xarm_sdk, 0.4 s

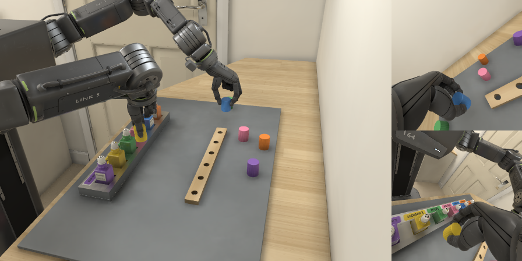R 471 -60 119, 1 0 -100, -46 89 0, 19, tips 12 22 104, 21 54 106, 5 55 105, -8 33 49, -18 33 44. L 622 193 86, 1 1 -100, -98 -20 -1, 19, tips 13 -23 104, 21 -54 106, 4 -54 105, -8 -33 49, -18 -34 44. Base. Camera 786 -661 499, -25 83 -51, 96 27 -3
right.set_servo_cartesian([471.2, -60.4, 118.8, -179.9, 0.5, -152.3])
right.set_gripper_position(202)
right.move_thumb(12.1, 22.4, 104.3)
right.move_index(20.6, 53.6, 106.0)
right.move_middle(5.2, 54.6, 105.0)
right.move_ring(-7.9, 33.2, 49.3)
right.move_little(-17.6, 33.0, 44.4)
left.set_servo_cartesian([622.2, 193.2, 86.3, -179.4, 0.2, -78.4])
left.set_gripper_position(199)
left.move_thumb(12.8, -22.8, 104.0)
left.move_index(21.2, -54.0, 105.5)
left.move_middle(4.5, -54.5, 105.0)
left.move_ring(-8.0, -33.4, 48.9)
left.move_little(-18.1, -34.5, 44.1)
base.move(0.0, 0.0, 0.0)

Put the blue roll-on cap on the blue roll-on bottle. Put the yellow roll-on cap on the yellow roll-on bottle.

right.set_servo_cartesian([420.6, -90.4, 137.0, -179.9, -0.1, -132.8])
right.set_gripper_position(48)
right.move_thumb(15.5, 45.5, 95.7)
right.move_index(18.1, 40.1, 101.6)
right.move_middle(5.1, 43.8, 101.0)
right.move_ring(-8.9, 34.9, 47.7)
right.move_little(-17.6, 34.1, 43.6)
left.set_servo_cartesian([508.7, 134.0, 118.6, -180.1, 0.0, -67.8])
left.set_gripper_position(42)
left.move_thumb(15.5, -45.5, 95.6)
left.move_index(18.4, -40.5, 100.7)
left.move_middle(4.4, -43.9, 100.9)
left.move_ring(-8.9, -35.1, 47.2)
left.move_little(-18.1, -35.4, 42.3)
